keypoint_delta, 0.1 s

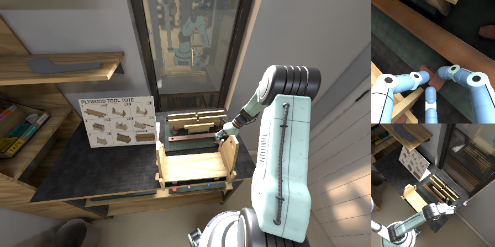R 213 661 491, -47 88 -7, 87 47 12, 22, tips 0 -15 143, 19 6 144, -20 7 145. Base. Camera 696, 0 72 70, 100 0 0

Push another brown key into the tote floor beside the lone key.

R500501498491495498508505500t500492504i502506503m500505503 B500500500
